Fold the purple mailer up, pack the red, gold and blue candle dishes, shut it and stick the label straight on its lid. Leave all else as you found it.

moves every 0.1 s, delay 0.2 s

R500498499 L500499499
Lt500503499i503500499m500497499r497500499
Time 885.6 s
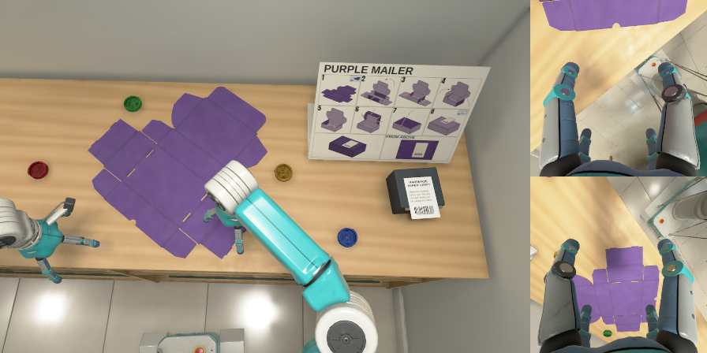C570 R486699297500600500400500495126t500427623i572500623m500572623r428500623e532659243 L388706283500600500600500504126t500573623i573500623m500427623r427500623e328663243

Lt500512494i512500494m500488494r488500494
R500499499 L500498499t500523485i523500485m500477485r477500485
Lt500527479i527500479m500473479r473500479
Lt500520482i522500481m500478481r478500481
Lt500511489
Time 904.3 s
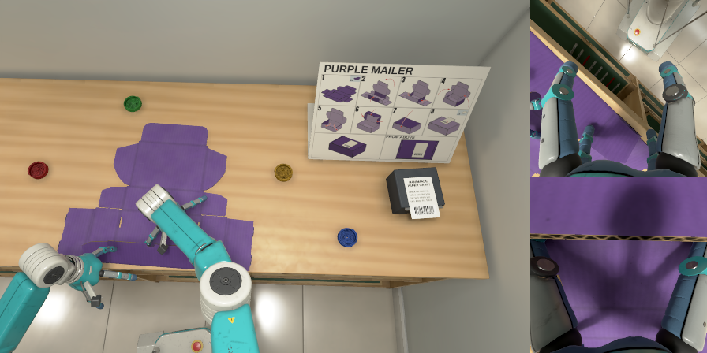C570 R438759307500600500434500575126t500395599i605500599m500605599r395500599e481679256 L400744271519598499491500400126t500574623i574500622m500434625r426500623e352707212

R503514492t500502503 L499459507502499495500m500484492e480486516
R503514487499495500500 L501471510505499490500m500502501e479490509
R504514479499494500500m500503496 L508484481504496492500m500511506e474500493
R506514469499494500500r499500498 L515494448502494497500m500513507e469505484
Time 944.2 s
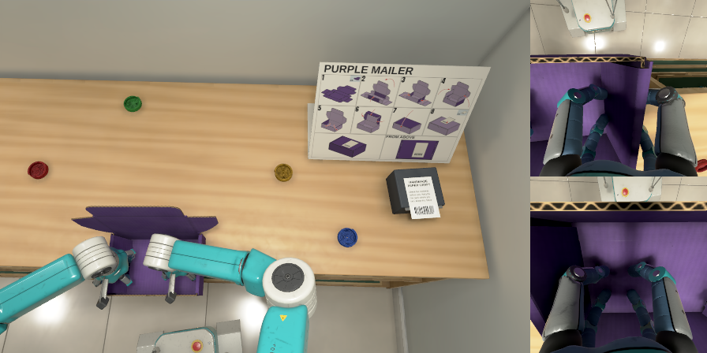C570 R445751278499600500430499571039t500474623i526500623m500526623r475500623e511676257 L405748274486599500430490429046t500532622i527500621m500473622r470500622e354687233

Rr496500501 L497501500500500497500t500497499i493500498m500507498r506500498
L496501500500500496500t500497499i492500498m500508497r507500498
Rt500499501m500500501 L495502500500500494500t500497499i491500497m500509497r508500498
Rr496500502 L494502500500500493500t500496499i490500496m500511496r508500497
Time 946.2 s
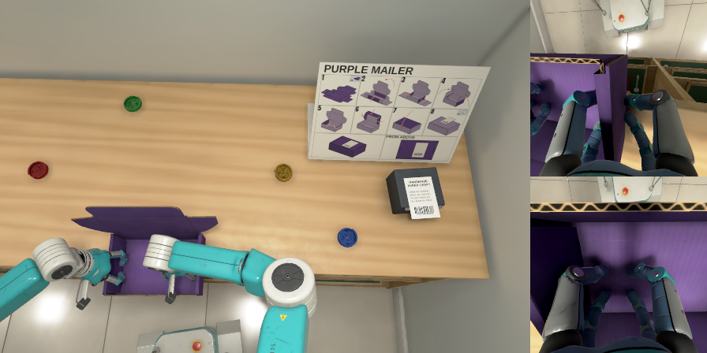C570 R445751278499600501430499571040t500473623i525500623m500526623r474500623e511676257 L403749275524597500431517429022t500517617i518500618m500482619r482500618e337694224

Rt500500501 Li483500490m499517490r518500489
Lt500497498i484500489m500516489
Lt500497498i483500488m500517488r517500489
R499500497499500499500 Lt500496498i482500488m500518488r519500488
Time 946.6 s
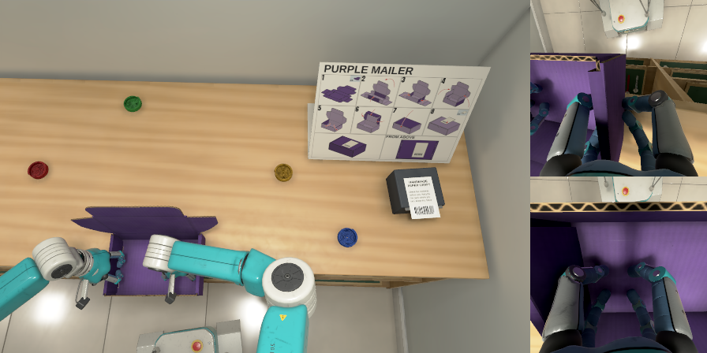C570 R445751278499600501430499571040t500473623i526500623m500526623r474500623e511676257 L402750275524597500431517429014t500514616i513500617m500487617r484500617e338694224

R493493497499499499500 Li481500487m500518487r520500487
R492492510500499500500 L500498508500500503500t500496498i481500486m500519486
R496494528 L502500519500500506500i482500487m500518487
R500497533t500501499m500500499r500500501 L503501529500500509500t500502501i490500494m500510494r512500493
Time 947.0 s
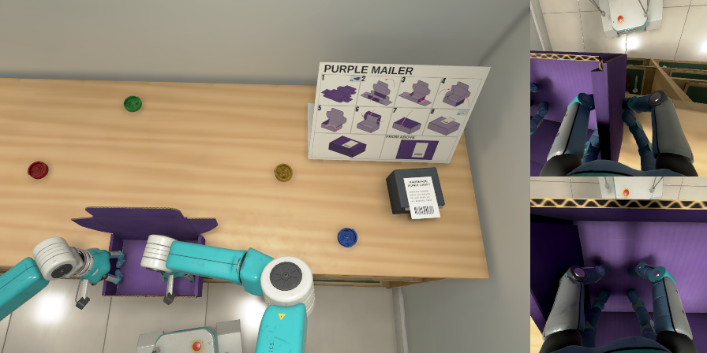C570 R443750280500600500429500571040t500473624i526500623m500527624r470500624e509676258 L402750276521598500431515429013t500514615i512500616m500488616r485500617e339693226

R500498529r503500499 L502502534500500512500i492500495m500509495r511500494
R499499524r504500498 L501503535500500513500t500498499i488500492m500512492r515500491
R499499519502500500500t500499500i502500500m500501500r503500498 L500503530500500511500t500494497i485500490m500516489r518500488
R500501509506500500500e500497501 L499503516t500492495i481500486m500519486r521500485
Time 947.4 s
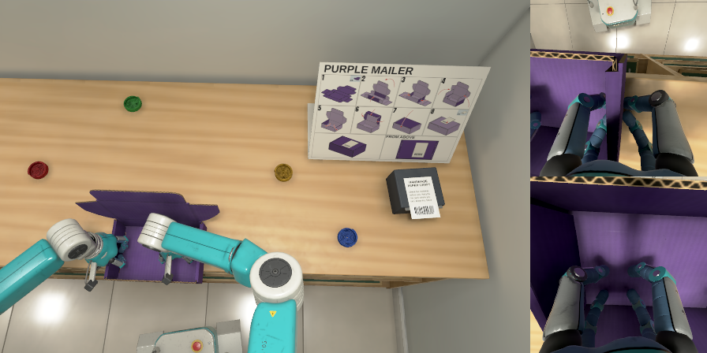C570 R443749291500600500429500571039t500474623i526500623m500526623r471500624e503674260 L403750288508600500430505429014t500515616i511500616m500488616r485500617e355684235

R501504497511500500500t500498500m500502500r499500500e509499500 Li482500487r521500486
R502507486517500500500
R502508483517500500500m500501500 Lt500492496
R501507488509500501500i502500501 L499503499500500501500
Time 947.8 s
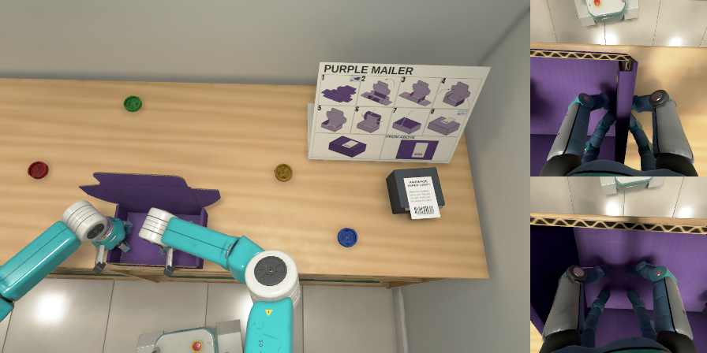C570 R443751294500599512429492570041t500473623i527500623m500527623r473500623e506674260 L403750294501600500429500429014t500515616i511500616m500488616r485500617e361681237

Rt500495502i504500502
Rt500493503i506500503
R501506497t500492504i508500503
Rt500491504i509500503 L499502499500500499500
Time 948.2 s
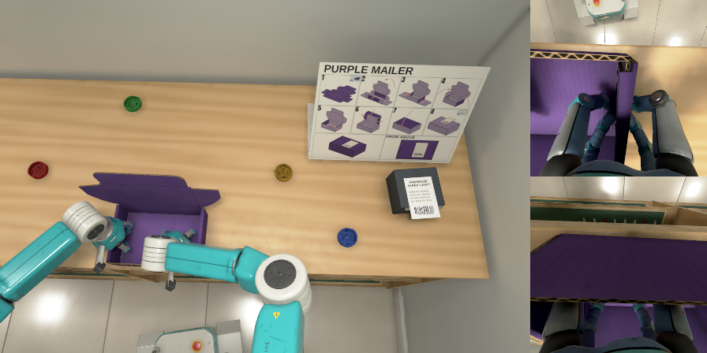C570 R443751291500597525429482568038t500477621i523500621m500528623r472500623e508675259 L403750294500600500429500429014t500515616i511500616m500488616r485500617e361681237

Rt500489504i510500503 L498502498500501497500
Rt500488504i511500503 L498501498500503495500
Rt500487504i511500504 L498499498499503496500
Rt500486504i512500504 L498497498499502497500
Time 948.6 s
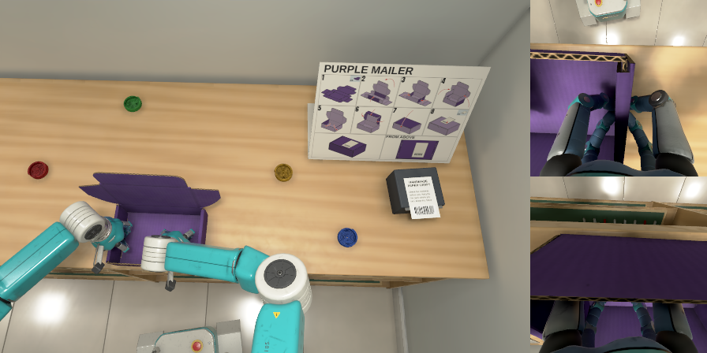C570 R443751291500597524429482568038t500477621i524500622m500528623r472500623e508675259 L403750294504600500428503431013t500515616i511500616m500488616r485500617e359682237

Rt500485504i512500504 L498494498500502498500i481500486
R502507497500500499500t500485504i513500504 L498486499501502501500t500495497i484500489m500516489r518500488
Rt500484504i514500504 L499471500501502505500t500498499i488500492m500513492r515500491
Rt500484504 L498460501500501507500t500499500i489500493m500511493r513500492
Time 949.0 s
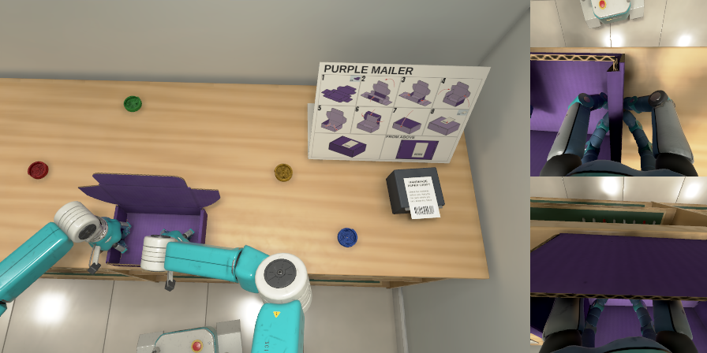C570 R443750291499597524429482568040t500475622i525500622m500528623r472500623e508674259 L403748294506600500427504432013t500514616i512500616m500488616r485500617e356682237

Ri516500505 L496455502t500503503i496500498m500504499r506500498
Rt500486503i518500506 L491460503t500509506i507500503m500493504r494500504
Ri520500507 L483476504t500512507i512500505m500488505r488500506e481490504
Ri517500504 L484493502i512500504m500487504r487500505
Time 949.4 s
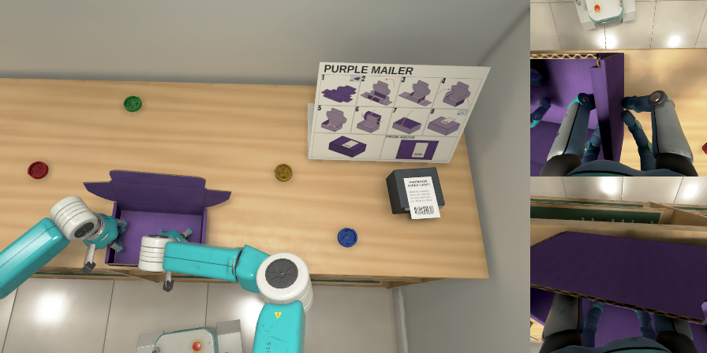C570 R443749291499597524429483568045t500469624i526500622m500528623r472500623e509674259 L402733293500600500427499432019t500517619i516500619m500485619r485500618e354677240

Rt500491502i509500502 L492505500i508500503m500491503r492500503
L498510500m500496501
Rt500492502i508500502 L500513500i501500500m500499500
Rt500493502 L501512500
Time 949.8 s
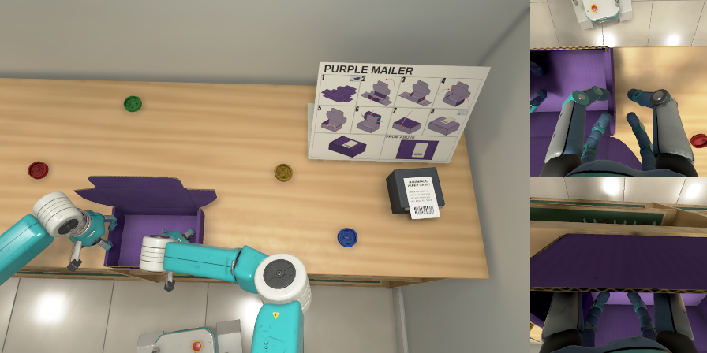C570 R443750291500597524429483568046t500469624i530500624m500528623r472500623e508674259 L398734294500600500426500432039t500526623i526500623m500474623r474500623e350676240

Ri507500502 L500510501
Rt500494502
Rt500495502i506500502 L498508502i503500503
L498508502501500501500i503500504
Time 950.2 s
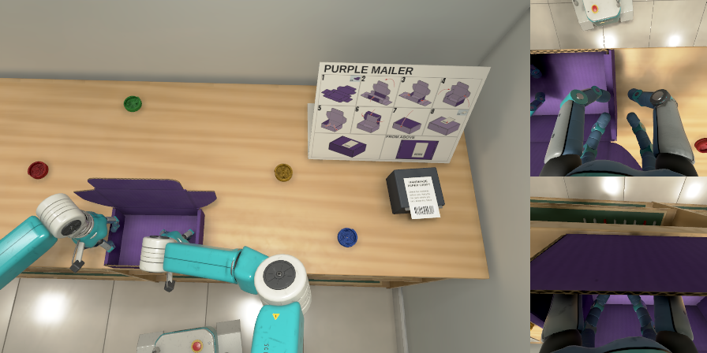C570 R443750291500597524429483568046t500469624i530500624m500528623r472500623e508674259 L398735294501600499426500433039t500526623i524500620m500474623r474500623e351677239

Rt500496501i505500502 L498503502
Rt500497501 L498492501i504500505
Ri504500501 L496480502500495496500t500502500i506500504m500498500r498500500
Rt500498501 L488471502498485484500i503500501
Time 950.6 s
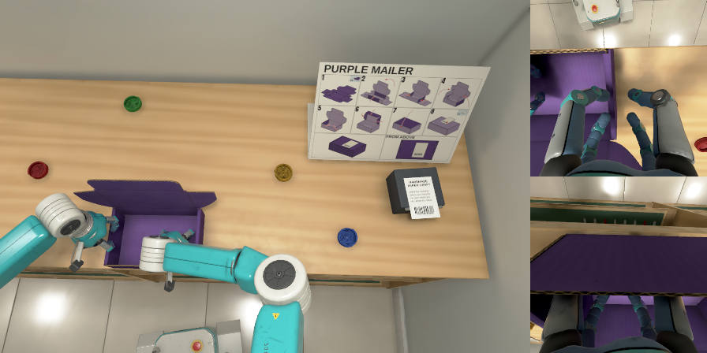C570 R443750291500597524429483568046t500469624i530500624m500528623r472500623e508674259 L398734294500600499426500433039t500526623i527500624m500474623r474500623e350677239

Rt500499501 L482469501495476474500t500503500i501500499m500497500r497500500
Ri503500501 L482469503492471468500i500500498
Rt500500501 L488468508487469467500t500502500i501500498m500498500r498500500
Ri502500501 L494467515481469467500
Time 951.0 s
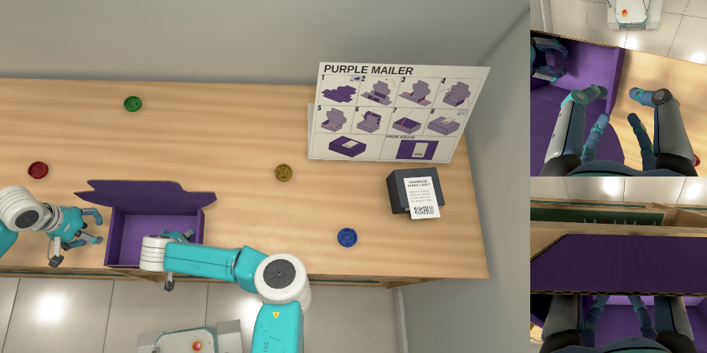C570 R443750291500597524429483568045t500469624i530500624m500528623r472500623e508674259 L392719295541591498460516410045t500529623i529500624m500471623r471500623e336680235

Rt500501500 L498465521477469466500t500502500i502500500m500498500r498500500
Ri501500501 L500464526473469464500
Rt500501500 L501465529472470464500t500502500i502500500m500498500r498500500
Rt500502500 L502467529473471467500
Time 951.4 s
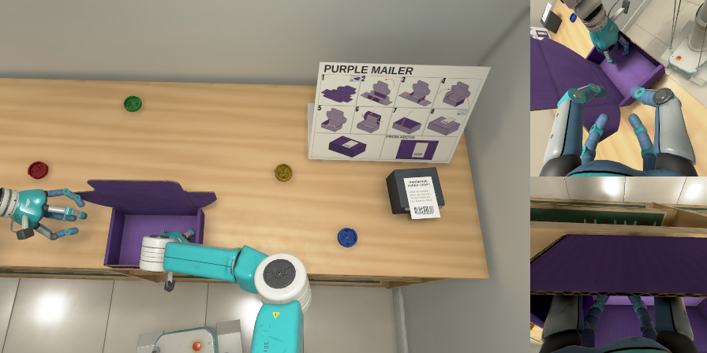C570 R443750291500597524429483568045t500470623i530500623m500528623r472500623e508674259 L392702305583556499508486401049t500531623i531500623m500469623r469500623e336681234

Rt500503500i497500500m500497499r503500499 L503471525475475471500t500502500i502500500m500498500r498500500
Rt500507498i491500497m500491497r509500497 L503477520480480478500
Rt500510497i485500495m500486495r514500495 L507482514485486485500
L516488507489492492500
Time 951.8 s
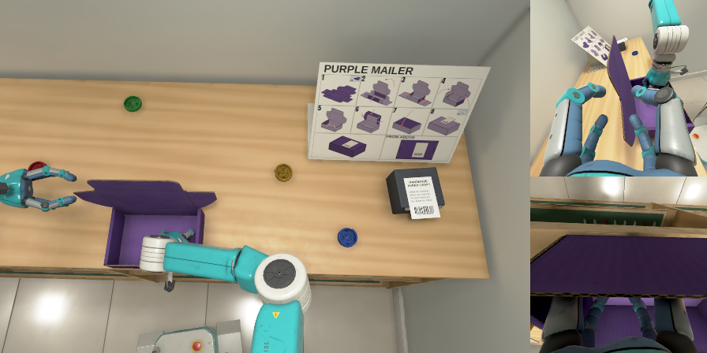C570 R443750291500597524429484568040t500472622i527500622m500525622r475500622e508674259 L393691314596526515526450418052t500533623i532500623m500467623r467500624e340682234

Rt500503500i494500499m500496499r504500499 L529493503492497497500
Rt500490505i510500504m500511504r488500504 L545497500496499500500
Rt500486505 L548499498504501501500
Rt500484506i513500504 L528500494517504504500e509505497
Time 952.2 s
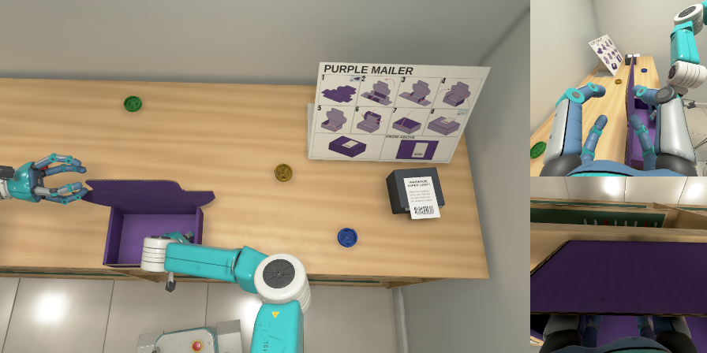C570 R443751291500597524429483568026t500482619i518500620m500521621r479500621e508675259 L408688316596521519528438426053t500533623i533500623m500467623r467500624e346684235

Rt500483505i513500504m500505501 L507501492526506506500
Rt500482505i514500504 L498503491529506506500
Rt500482505i513500504 L498504491530506506500
Rt500482505i514500504 L499504493531507506500
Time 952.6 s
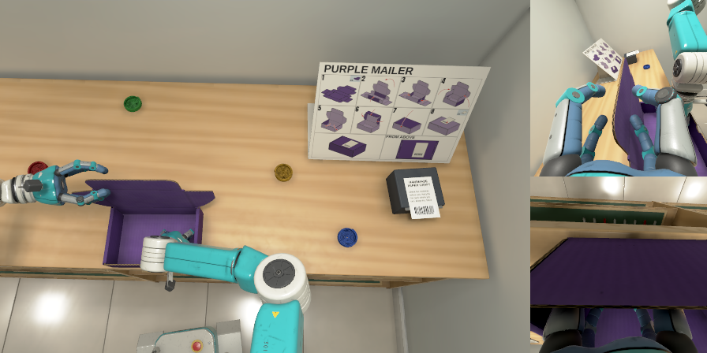C570 R443751291500597525429482568037t500477621i523500621m500528623r472500623e508674259 L412689314596521519525467409053t500533623i533500623m500467623r467500624e348687233

Rt500482505i514500504 L498506494532508506500
Rt500482504i514500503 L498507494532508507500
Rt500482504 L499507493532507507500
Rt500482504i513500503 L498507491533507507500
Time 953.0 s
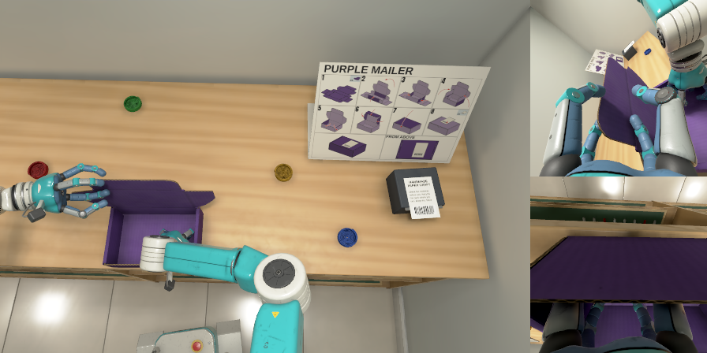C570 R443750292500597525429482568040t500474622i526500622m500528623r472500623e508674259 L411691311596521519516515402053t500533623i533500623m500467623r467500624e347690230

Rt500482504i513500503 L497509489534508507500
L497510489534508507500
Rt500482503 L497513490537508508500r498500500
L496520491546510510500m500506499r496500500
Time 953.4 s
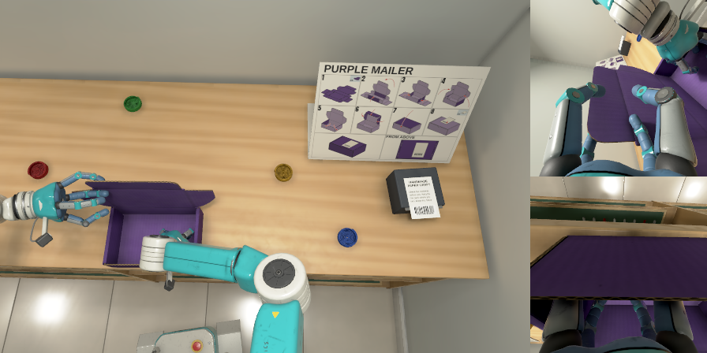C570 R443750292500597525429482568042t500473623i528500623m500528623r472500623e508674259 L410696306596521519502562421059t500533623i533500623m500462624r470500623e346695226

L496521492545511509500m500510499r493500500
L498513496526507506500m500514498r490500501
Rt500484503 Lm500516498r489500501
Rt500485503 L501502501m500517497r488500501
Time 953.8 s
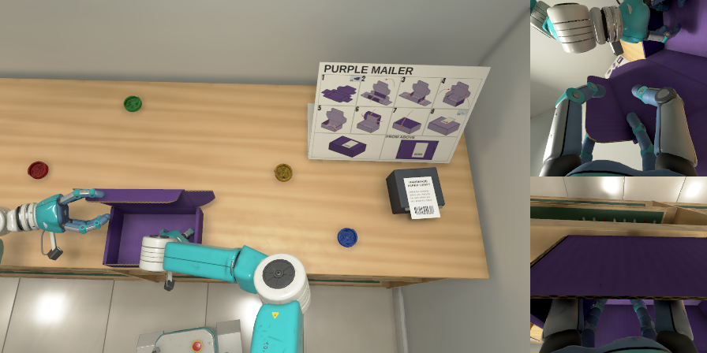C570 R443750292500597525429482568043t500471623i529500623m500528623r472500623e508674259 L408702303596520520487593466063t500533623i533500623m500458624r473500622e345699222

Lm500516497r487500501
Lm500516497
Rt500486502 L500509498498500500500m500515497r488500501
Ri510500502 L500521495496500499500r488500501
